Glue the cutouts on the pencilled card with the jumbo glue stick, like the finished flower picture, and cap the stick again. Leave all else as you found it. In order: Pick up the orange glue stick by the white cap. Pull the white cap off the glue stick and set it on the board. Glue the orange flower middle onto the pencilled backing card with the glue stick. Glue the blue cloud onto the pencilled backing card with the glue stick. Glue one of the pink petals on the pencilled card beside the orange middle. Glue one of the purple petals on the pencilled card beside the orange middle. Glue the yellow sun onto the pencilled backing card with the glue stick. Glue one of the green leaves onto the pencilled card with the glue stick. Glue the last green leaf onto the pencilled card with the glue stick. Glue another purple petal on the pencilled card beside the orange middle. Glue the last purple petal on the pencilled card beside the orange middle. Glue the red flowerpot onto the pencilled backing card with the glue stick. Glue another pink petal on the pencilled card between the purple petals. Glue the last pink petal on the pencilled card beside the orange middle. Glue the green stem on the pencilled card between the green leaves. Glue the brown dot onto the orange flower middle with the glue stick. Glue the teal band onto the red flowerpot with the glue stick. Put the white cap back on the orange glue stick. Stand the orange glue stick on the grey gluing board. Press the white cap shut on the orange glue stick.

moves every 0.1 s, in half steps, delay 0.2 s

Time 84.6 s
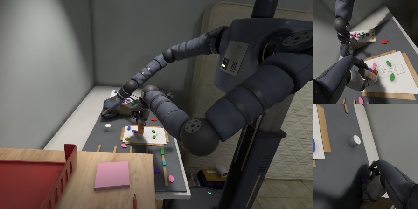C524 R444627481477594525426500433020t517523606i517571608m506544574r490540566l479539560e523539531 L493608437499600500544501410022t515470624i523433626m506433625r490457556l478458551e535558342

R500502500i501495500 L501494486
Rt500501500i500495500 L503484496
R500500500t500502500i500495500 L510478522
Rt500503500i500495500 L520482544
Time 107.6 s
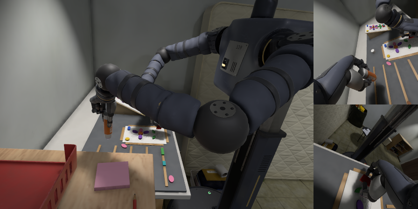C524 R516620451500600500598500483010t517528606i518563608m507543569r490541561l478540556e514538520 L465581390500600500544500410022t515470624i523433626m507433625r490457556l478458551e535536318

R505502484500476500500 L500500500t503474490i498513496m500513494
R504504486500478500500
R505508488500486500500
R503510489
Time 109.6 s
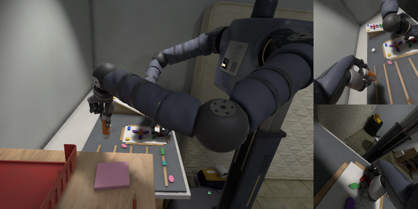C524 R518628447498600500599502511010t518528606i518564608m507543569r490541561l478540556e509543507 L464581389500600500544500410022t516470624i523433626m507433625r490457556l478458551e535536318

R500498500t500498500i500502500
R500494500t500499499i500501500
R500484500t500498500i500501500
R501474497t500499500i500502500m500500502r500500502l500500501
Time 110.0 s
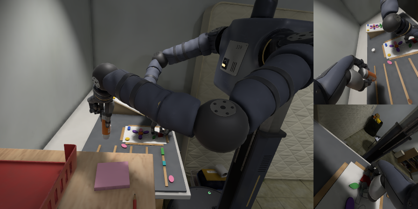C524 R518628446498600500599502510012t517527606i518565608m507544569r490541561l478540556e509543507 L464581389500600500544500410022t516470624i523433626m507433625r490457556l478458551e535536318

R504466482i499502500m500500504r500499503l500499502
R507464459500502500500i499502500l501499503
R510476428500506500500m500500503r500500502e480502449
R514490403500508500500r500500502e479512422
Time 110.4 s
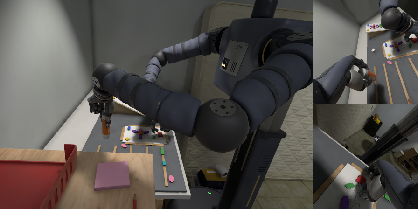C524 R518622444498600500599502510014t518526606i518567608m507543572r490541563l478540557e508541508 L464581389500600500544500410022t516470624i523433626m507433625r490457556l478458551e535536318

R517496392501508497500l500500501e484518410
R516496390501508497500
R517496392500508500500r500500501
R518496393498508501500 Lm499512495
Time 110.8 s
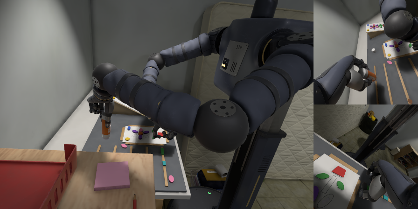C524 R521619422499600500600501504015t518526606i517568608m507543574r490540565l479539559e504543492 L464581389500600500544500410022t516470624i523433626m507433625r490457556l478458551e535536318

R517496392497508499500e507510407
R517498392499508498500e511506402
R517498392500508500500e521510403
R516498394498508501500e534522410
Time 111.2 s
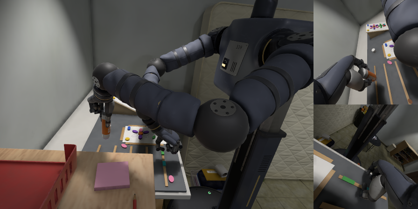C524 R525619395500600500600500498015t518526606i517568608m507543574r490540566l479539560e506547466 L464581389500600500544500410022t516470624i523433626m506433625r490457556l478458551e535536318

R513502410498506501500e538520421
R510510432500506500500e533510433
R504520463e523506459
R501526490
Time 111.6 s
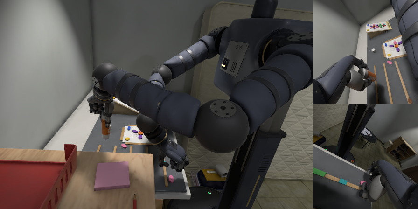C524 R528619377500600501600500493015t518526606i517568608m507543574r490540566l479539560e511550451 L464581389500600500544500410022t516470624i523433626m506433625r490457556l478458551e535536318

R500518500
hold
R500500500498500501500
Lt501473489i499513496
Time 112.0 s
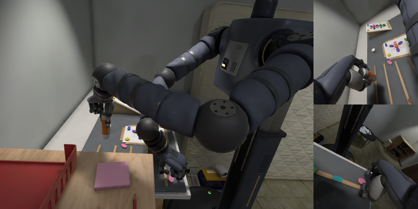C524 R528623374500600501600500492015t518526606i517568608m507543574r490540566l479539560e515552445 L464581389500600500544500410022t516470624i523433626m506433625r490457556l478458551e535536318

hold
hold
R501510497
R503520496
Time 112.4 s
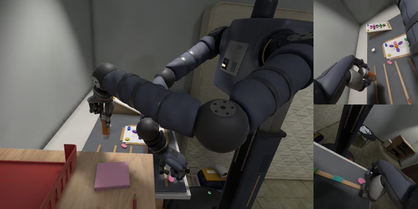C524 R528623374500600500600500492015t518526606i517568608m507543574r490540566l479539560e515552445 L464581389500600500544500410022t515469624i524433626m506433625r490457556l478458551e535536318

R505522497e518518492
R506520499500498500500e518520495
R509512500e511512499
R510504501
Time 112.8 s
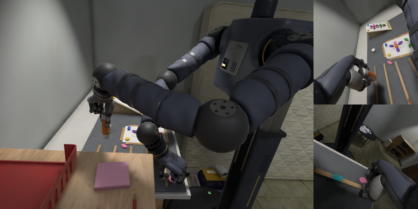C524 R529628373500600500600500493015t518526606i517568608m507543574r490540566l479539560e519555443 L464581389500600500544500410022t515469624i524433626m506433625r490457556l478458551e535536318

R513502502
R515502503t500500501
R517504502
R516504500
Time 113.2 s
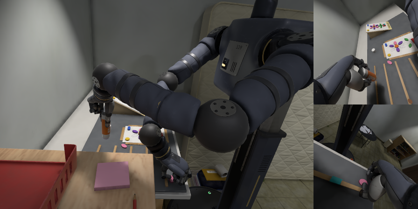C524 R531628373500600500600500493015t517526606i517568608m507543574r490540566l479539560e519556444 L464581389500600500544500410022t515469624i524433626m506433625r490457556l478458551e535536318

R507504501
R498502501
hold
hold
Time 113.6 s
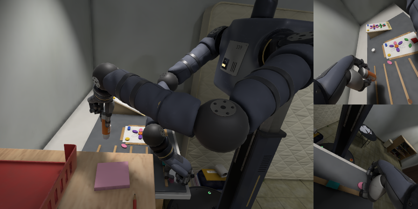C524 R533628373499600500600501493014t517527606i517568608m507543574r490540566l479539560e519556445 L464581389500600500544500410022t515469624i524433626m506433625r490457556l478458551e535536318

R498502501
hold
Rt500499502
Lt503474490
Rt499498502
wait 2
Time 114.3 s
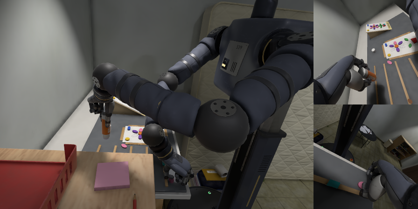C524 R533628373499600500600501493013t517527606i517568608m507543574r490540566l479539560e519556444 L464581389500600500544500410022t516469624i524433626m506433625r490457556l478458551e535536318

hold
R498494501500502500500t499492502i499504500
R498488501500504500500t499491502
R497488502499516498500t500495499
R497494502499528498500t500500498
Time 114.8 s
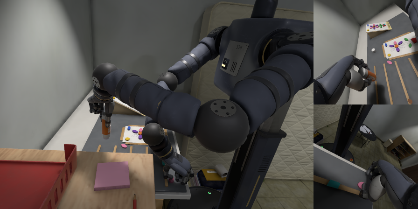C524 R533627373499600500600501491021t516521608i517571608m507543574r490540566l479539560e518556445 L464581389500600500544500410022t516469624i524433626m506433625r490457556l478458551e535536318

R497498502500534500500
R497500502500534500500t500502499
R497500502500534500500
R496500500500534500500
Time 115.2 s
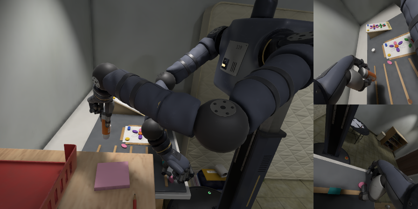C524 R532626373499600500596500471022t516521606i517572608m507543574r490540566l479539560e517558451 L464581389500600500544500410022t516469624i524433626m506433625r490457556l478458551e535536318

R494500501500534500500e491504533
R495500503500534500500
R495500503500534500500
R497500502499534498500
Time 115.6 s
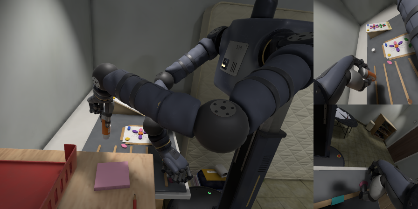C524 R531626374499600500583501444021t516522606i517572608m507543574r490540566l479539560e515560460 L464581389500600500544500410022t516469624i524433626m506433625r490457556l478458551e535536318

R497500502499534498500
R496502500500534500500
R496502500498530501500
R498504501498526501500
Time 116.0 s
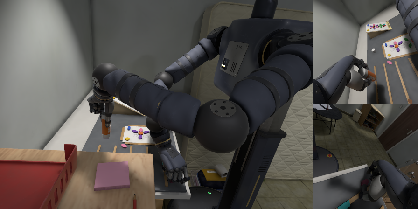C524 R530626374500600500568500427021t516522606i517572608m507543574r490540566l479539560e515561466 L464581389500600500544500410022t516469624i524433626m506433625r490457556l478458551e535536318

R498510501500516500500
R500514500
R500510496
R502504492 L500500500
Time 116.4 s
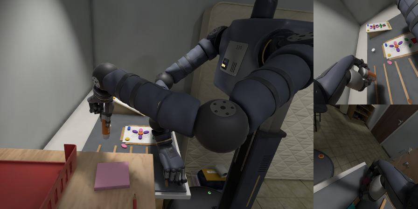C524 R529628374500600500556500417021t516522606i517572608m507543574r490540566l479539560e516563470 L464581389500600500544500410022t516469624i524433626m506433625r490457556l478458551e535536318

R508500489
R514500488
R516500488
R518500487
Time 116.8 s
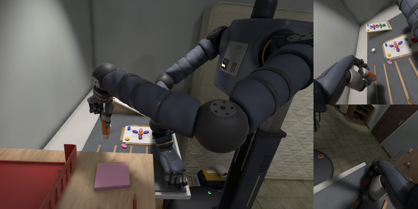C524 R530629372500600500556500417021t516522606i517572608m507543574r490540566l479539560e517564468 L464581389500600500544500410022t516469624i524433626m506433625r490457556l478458551e535536318

R516500488
R512500489t500503500i500497500
R502490495t500502500i500497499m500500499r500500499l500500499e493490495
R491480500t500502500i500498500m499500500r500499500l501500500
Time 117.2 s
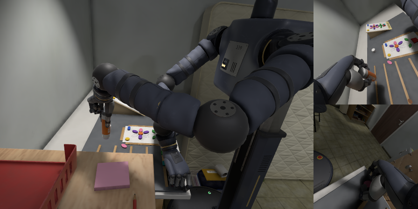C524 R534629370500600500556500417021t516522606i517572608m507543574r490540566l479539560e518564466 L464581389500600500544500410022t516469624i524433626m506433625r490457556l478458551e535536318

R479482503i500498499r500500499l500500499
R476490502t501501500i500500501m500500501r500500501l500500501
R483496503i500498500m500500499r500501499l500500499
Ri500501500m500500501r500500501l500500501
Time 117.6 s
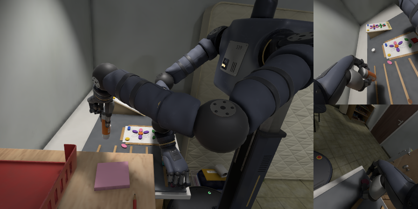C524 R531626369500600500556500417017t516524606i517569607m506543574r490540566l479539559e516562465 L464581389500600500544500410022t516469624i524433626m506433625r490457556l478458551e535536318

hold
Ri500501500m500500501
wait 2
R501500497500494500500t500501500i500499500m500500499r500500499l501500499
R502500495500488500500t500502500i500498500m500500497r500500497l501500498
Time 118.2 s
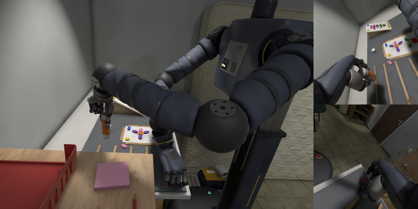C524 R530625370500600500556500417017t517525606i517569608m506543574r490540566l478539560e516562465 L464581389500600500544500410022t516469624i524433626m506433625r490457556l478458551e535536318

R503506494500486500500t500501500i500499500m500500499r500500499l500500499
R502514495500488500500m500500501r500500501l500500501
R502516499l500500501
R502512499t500503500i500496500
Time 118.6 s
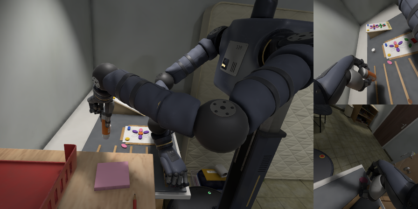C524 R530626368500600500563500422015t517526606i517568608m506543573r490540565l479539559e516561463 L464581389500600500544500410022t516469624i524433626m506433625r490457556l478458551e535536318

R500506500t500504500
R500502500t500504500i500495500
Rt500503500i501495500
Ri501495500 Li497514496m500512496
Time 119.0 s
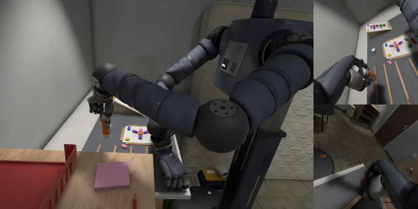C524 R530629368500600500564500423010t517529606i518564608m506543574r490540566l479539560e517562462 L464581389500600500544500410022t516469624i524433626m506433625r490457556l478458551e535536318

Rt500502500i501495500
Rt500498500i500499500
Rt500500499i500498498m500500498r500500498l500500499
R501502502m500500497r500500497l500500497
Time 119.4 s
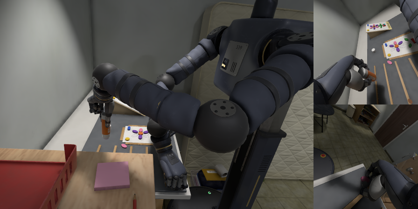C524 R530629368500600500564500423007t517531607i518561609m506543574r490540566l479539560e517562461 L464581389500600500544500410022t516469624i523432626m506433625r490457556l478458551e535536318

Rt500502499i500497499m500500497
Rm500500497r500500497
R500496500r500501498l501501498
R500492500
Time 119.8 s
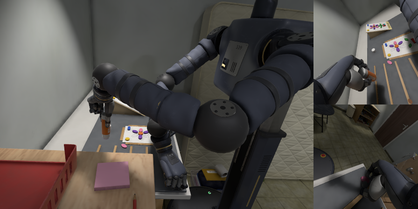C524 R530629368500600500564500423007t517530606i518560608m506543571r490540563l478539557e517562462 L464581389500600500544500410022t516469624i523432626m506433625r490457556l478458551e535536318

R500488500
R500484500
R500480500
R497476504
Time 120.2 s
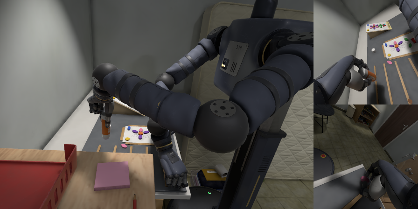C524 R530626368500600500564500423006t518531606i518560608m506543569r490541562l479540555e516562462 L464581389500600500544500410022t516469624i523432626m506433625r490457556l478458551e535536318

R487474521
R472476543500502500500
R458486565
R451496580500502500500e485486575
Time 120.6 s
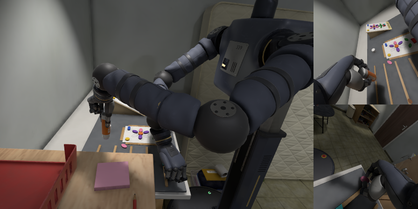C524 R528621372500600500563500423006t518531606i518560608m506543569r490541562l479540555e515560465 L464581389500600500544500410022t516469624i523432626m506433625r490457556l478458551e535536318

R447500585500504500500e487484579
R445500586
R447500585502504499500
R449498584
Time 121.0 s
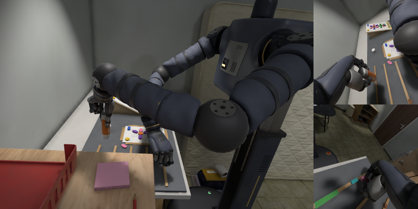C524 R517620389500600499561500421006t518531606i518560608m506543569r490541562l479540555e511557481 L464581389500600500544500410022t516469624i523432626m506433625r490457556l478458551e535536318

R447500585500504500500
R447500585
R447500585502502499500
R447500585502504499500e506478552
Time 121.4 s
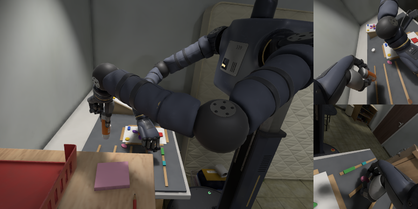C524 R505620408500600499559500419006t518531606i518560608m506543569r490541562l479540555e512555497 L464581389500600500544500410022t516469624i523432626m506433625r490457556l478458551e535536318

R447500585e508476551
R446500583501504502500
R451500576
R459502566500502500500
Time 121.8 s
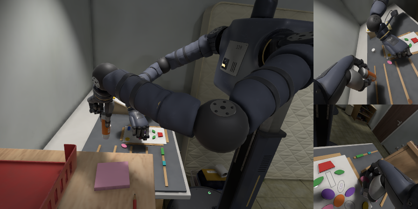C524 R493620427500600500557500418006t518531606i518560608m506543569r490541562l479540555e514550509 L464581389500600500544500410022t516469624i523432626m506433625r490457556l478458551e535536318

R475508542
R487512519
R497508506
R498502501
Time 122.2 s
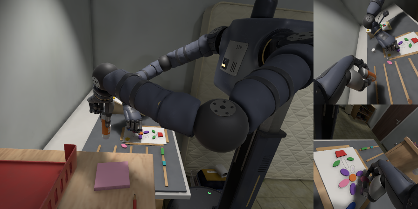C524 R485621439500600499556500417006t518531606i518560608m506543569r490541562l479540555e516549515 L464581389500600500544500410022t516469624i523432626m506433625r490457556l478458551e535536318

R500500500
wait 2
R500506500504508503500
R499512498506516503500
R501520497506516503500
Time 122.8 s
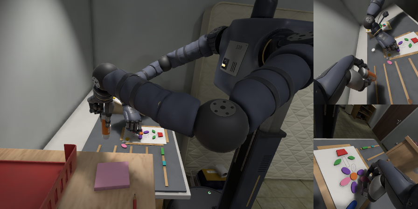C524 R485622439500600500556500417006t518531606i518560608m506543569r490541562l479540555e516549515 L464581389500600500544500410022t516469624i523432626m506433625r490457556l478458551e535536318

R502524499505512504500
R502520499502508503500
R500514500
R500508500500500500500 Lt501474490i499514496
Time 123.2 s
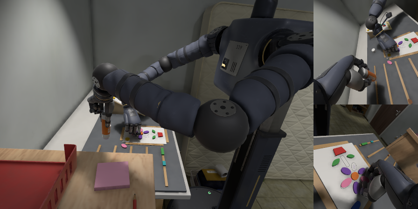C524 R485626439497600504547505412006t518531606i518560608m506543569r490541562l479540555e517550515 L464581389500600500544500410022t516469624i523432626m506433625r490457556l478458551e535536318

Rt499501500
R500498500t500501500i500499500
Rt500499500i500501500
R500496500t500497500i500503500
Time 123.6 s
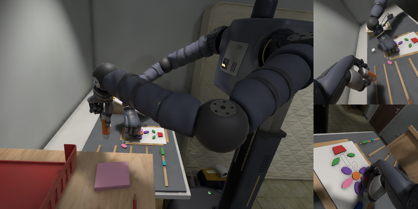C524 R485628439497600505546505411006t517531606i518560608m506543569r490541562l479540555e518551515 L464581389500600500544500410022t515469624i523433626m506432625r490457556l478458551e535536318

R500494500t500499500i500501500
R500484500t500496500i499505500m500500501r500500501l500500501
R500474500500502500500i499506500m500500503r500500502l500500502e493484508
R497468495500506500500t500498500i499505500m500500504
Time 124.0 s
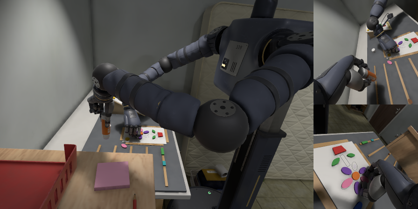C524 R485627439497600505546506411009t517529607i518562608m506543569r490541562l479540555e518550515 L464581389500600500544500410022t515469624i524433626m506432625r490457556l478458551e535536318

R496468489500512500500r500500502l500500502
R494480485499524498500r500500502
R492492482497534499500
R493498479497536499500m500500501r500500502l500499501
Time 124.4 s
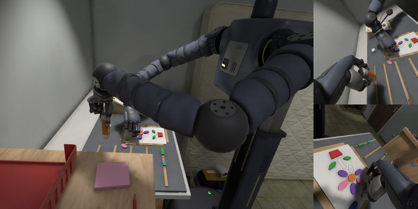C524 R485621438497600505541506409014t517526607i517568608m506543573r490541564l479540557e517547517 L464581389500600500544500410022t515469624i524433626m506432625r490457556l478458551e535536318

R492500477498536501500 Lt503474490m500513495
R489500476498538501500
R489500476498538501500l500500501
R492502477498536501500
